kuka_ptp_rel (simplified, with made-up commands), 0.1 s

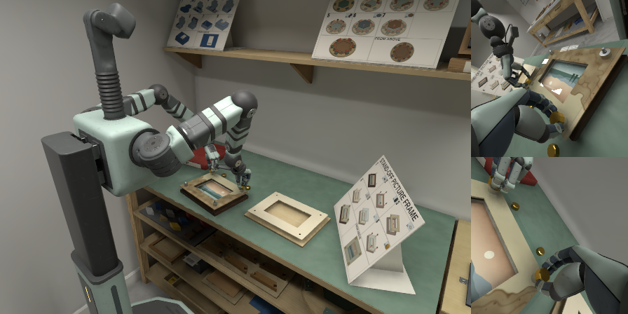R joints 118 17 24 113 17 28 -22, 505 -141 930, -1 0 -100, 98 21 -1, 19, tips 13 24 104, 20 56 105, 5 55 105, -8 35 47. L joints 106 4 8 69 -35 -41 -82, 525 75 931, 0 1 -100, 24 97 1, 19, tips 13 -24 104, 20 -56 105, 6 -55 105, -9 -36 47. Torso joints 825. Base. Camera -343 -886 1617, 66 61 -43, 68 -74 -1

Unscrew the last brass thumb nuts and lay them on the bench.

R: PTP_REL {A1 -0.15, A2 1.67, A3 -2.69, A4 -2.36, A5 -7.67, A6 -7.22, A7 -12.65}
R: GRIP(4.0)
L: PTP_REL {A1 2.53, A2 1.01, A3 0.57, A4 6.74, A5 3.62, A6 10.00, A7 5.26}
L: GRIP(4.5)
